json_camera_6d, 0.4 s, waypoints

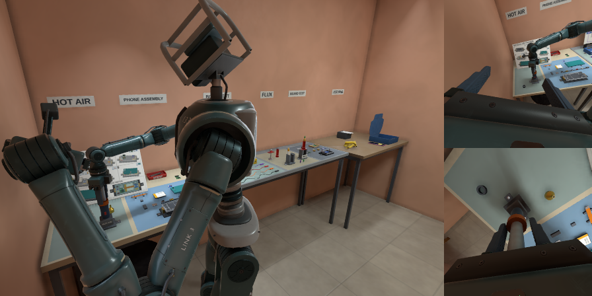R -534 227 970, -1 96 29, -13 -29 95, 48. L -388 17 501, -54 1 84, 81 29 51, 110. Base. Camera 637, 0 -96 -29
{"right": {"position": [-0.534, 0.227, 0.970], "rotation": [-0.991, 0.026, -0.130, -0.132, -0.291, 0.948], "gripper": 0.048}, "left": {"position": [-0.388, 0.017, 0.501], "rotation": [0.242, -0.957, 0.163, 0.809, 0.291, 0.511], "gripper": 0.110}, "base": [0.000, 0.000, 0.000]}

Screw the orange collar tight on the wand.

{"right": {"position": [-0.534, 0.227, 0.971], "rotation": [-0.951, -0.100, 0.293, 0.309, -0.275, 0.910], "gripper": 0.032}, "left": {"position": [-0.388, 0.017, 0.501], "rotation": [0.242, -0.957, 0.163, 0.809, 0.291, 0.511], "gripper": 0.110}, "base": [0.000, 0.000, 0.000]}
